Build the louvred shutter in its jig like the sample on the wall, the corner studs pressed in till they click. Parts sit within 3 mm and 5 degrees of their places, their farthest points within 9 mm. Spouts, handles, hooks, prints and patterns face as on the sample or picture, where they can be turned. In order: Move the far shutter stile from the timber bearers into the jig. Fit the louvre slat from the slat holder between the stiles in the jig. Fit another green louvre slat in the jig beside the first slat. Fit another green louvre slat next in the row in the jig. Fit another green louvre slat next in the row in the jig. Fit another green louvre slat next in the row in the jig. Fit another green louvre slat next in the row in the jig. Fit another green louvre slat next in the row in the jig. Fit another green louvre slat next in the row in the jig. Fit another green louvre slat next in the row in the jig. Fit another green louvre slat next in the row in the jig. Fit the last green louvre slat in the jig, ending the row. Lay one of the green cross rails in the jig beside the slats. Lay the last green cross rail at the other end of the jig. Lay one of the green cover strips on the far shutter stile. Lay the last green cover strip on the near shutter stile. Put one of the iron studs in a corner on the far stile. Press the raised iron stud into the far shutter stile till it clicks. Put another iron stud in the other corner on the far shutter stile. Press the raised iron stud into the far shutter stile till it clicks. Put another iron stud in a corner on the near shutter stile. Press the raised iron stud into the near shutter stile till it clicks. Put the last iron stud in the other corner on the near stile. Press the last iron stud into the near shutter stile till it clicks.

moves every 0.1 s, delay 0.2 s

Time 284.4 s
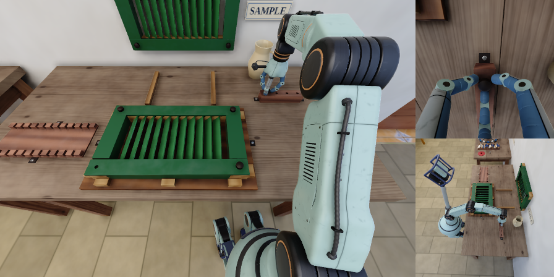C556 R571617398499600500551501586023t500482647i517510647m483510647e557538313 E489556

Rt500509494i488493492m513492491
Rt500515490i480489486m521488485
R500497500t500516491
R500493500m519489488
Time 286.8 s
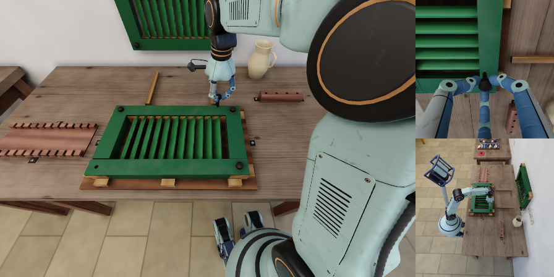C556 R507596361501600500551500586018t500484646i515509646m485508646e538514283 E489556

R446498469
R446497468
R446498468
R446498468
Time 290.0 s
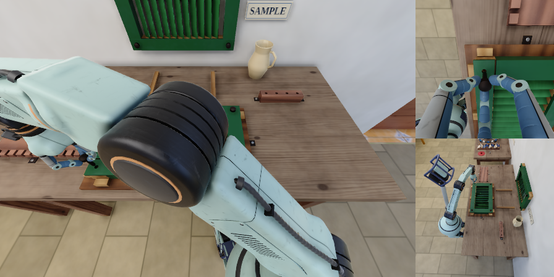C556 R409602304501600500551499586018t500484646i515509646m485508646e490534273 E489556

R500505501
R500505501
R500505502
R500506502
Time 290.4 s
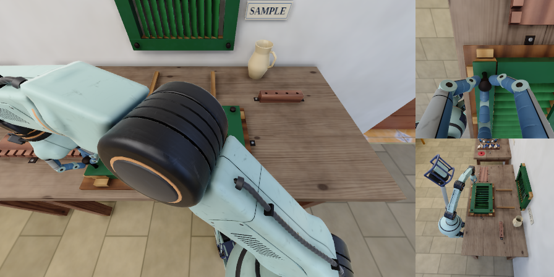C556 R409605304501600501551499586018t500483646i515508645m485508646e490534273 E489556

R500509502
R500511501
R500513500
R500514500
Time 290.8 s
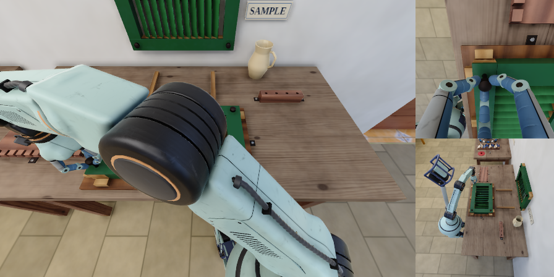C556 R409608304501600501551499586018t500483646i515508645m485508646e489534274 E489556

R499512500
R500512500
R500509501
hold
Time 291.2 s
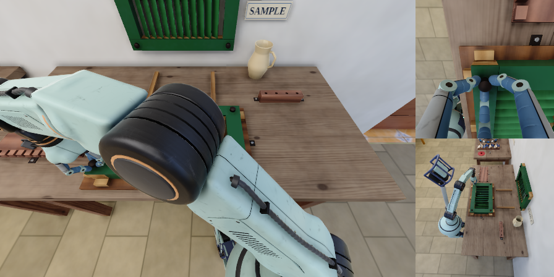C556 R409612304500600501551499586018t500483646i515508645m485508646e489535274 E489556

hold
R499501500t500511495i485492492m514492492
R499500500t500504499i495497498m505497498
Rt500499500i501500500m499500500
R500500500t500498500i502501500m498501500
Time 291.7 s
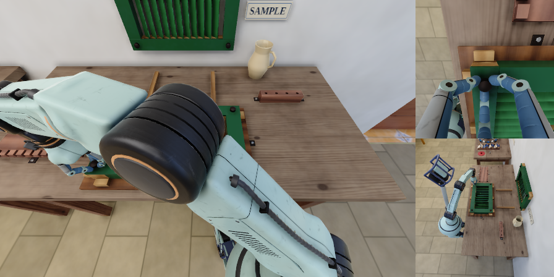C556 R409613304500600501551499586018t500483646i515508645m485508646e489535274 E489556

R500498501
R500494501
R500490501
R500488500499500500500i499499500
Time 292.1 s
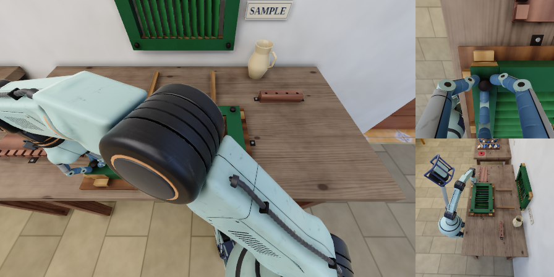C556 R409613304501600501551499586023t500481646i517510645m482510646e489535274 E489556

R500491500
R500495500t500499500i500500501m499501500
R500497500t500498500i501501500
Ri502502501
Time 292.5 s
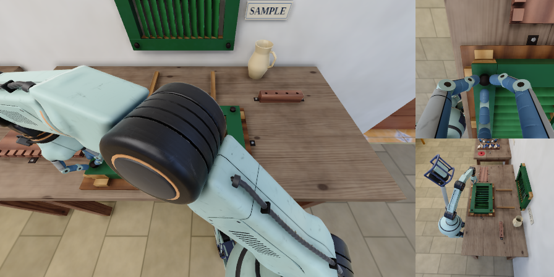C556 R409609305501600500551500586023t500481646i517509645m482510646e489535274 E489556

hold
Rt500499501
Rt500504500i496498500m503498500
Rt500504500
Rt500505500m503498501
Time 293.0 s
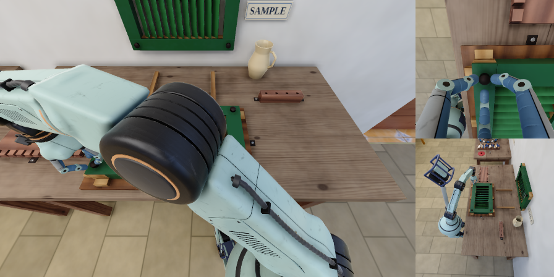C556 R409608305501600500551500586027t500479647i519511647m482510646e489535274 E489556

Rt500504500i496498500m504498500
Rt500504500i496498500m504498500
Rt500505500i496498500m505498500
Rt500504500i496497500m504498500
